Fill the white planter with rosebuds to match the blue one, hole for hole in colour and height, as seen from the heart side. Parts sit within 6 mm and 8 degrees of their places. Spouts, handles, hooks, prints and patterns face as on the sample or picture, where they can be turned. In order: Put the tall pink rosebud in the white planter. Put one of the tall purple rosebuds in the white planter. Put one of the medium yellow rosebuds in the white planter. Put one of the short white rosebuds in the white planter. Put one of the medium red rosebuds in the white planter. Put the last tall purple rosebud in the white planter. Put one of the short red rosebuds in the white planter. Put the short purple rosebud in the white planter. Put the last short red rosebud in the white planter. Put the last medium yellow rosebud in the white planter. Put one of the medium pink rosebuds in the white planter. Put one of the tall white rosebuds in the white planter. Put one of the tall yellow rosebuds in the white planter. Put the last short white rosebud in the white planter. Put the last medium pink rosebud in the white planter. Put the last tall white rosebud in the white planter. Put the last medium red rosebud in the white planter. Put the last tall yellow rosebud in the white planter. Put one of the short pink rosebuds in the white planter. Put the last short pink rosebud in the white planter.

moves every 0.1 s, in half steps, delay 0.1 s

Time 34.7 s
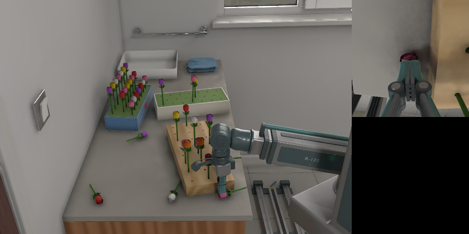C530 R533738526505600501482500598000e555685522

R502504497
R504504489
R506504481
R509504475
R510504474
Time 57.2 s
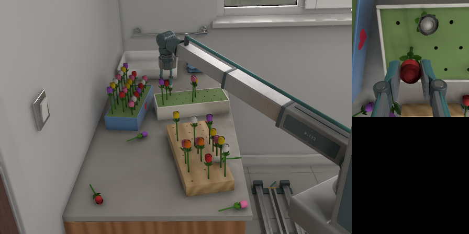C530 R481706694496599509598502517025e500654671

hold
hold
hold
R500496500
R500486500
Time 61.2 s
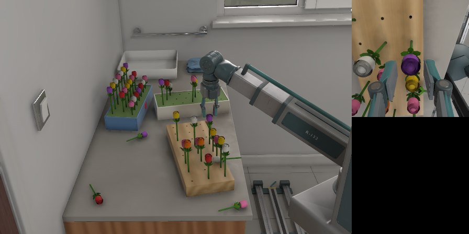C530 R527698598498600509599500517034e547650580

R500522500
R500512500
hold
hold
R500500500500500500488
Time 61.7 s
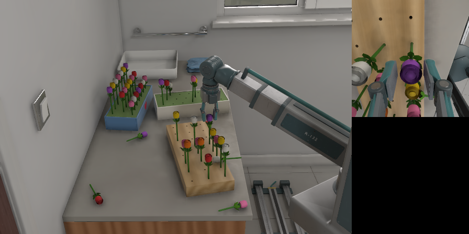C530 R527702598498600509599500517034e547654580

hold
hold
hold
R500498500
R500486500
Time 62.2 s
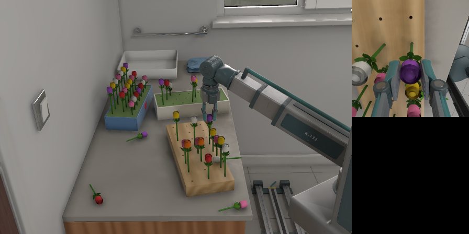C530 R527702598498600509599500517025e547654580

R500468500
R500438500
R500414504
R503408518
R508416542
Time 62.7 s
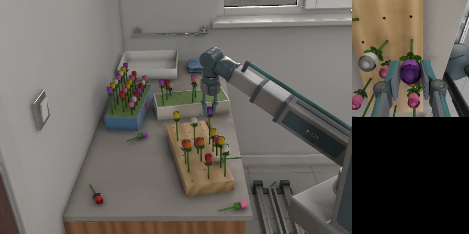C530 R527691598498600509599500517025e547647580

R516438576
R525458604
R530476625
R532486633
R531490635499500502500
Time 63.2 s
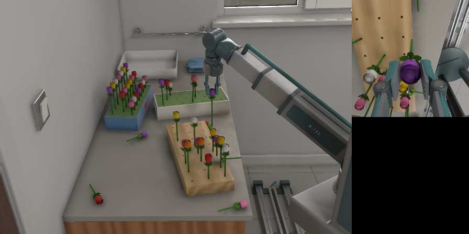C530 R532680617498600508599500517025e549635595

R534492634
R534494634
R534494634
R532494633
R531494635502500501500
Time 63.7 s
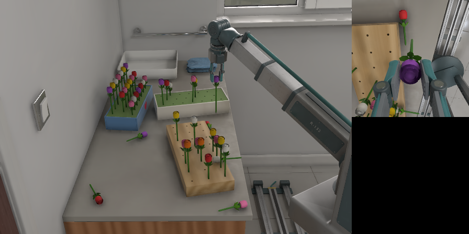C530 R539679645497600507598501517025e554633621

R532494633
R534494634
R534496634
R532500633503500499500
R529512623
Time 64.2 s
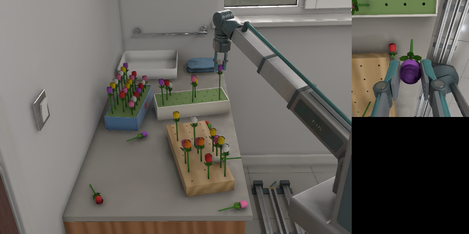C530 R546678674497600508598502517025e559631647

R524526603
R516536569502500501500
R509536537
R503524511
hold
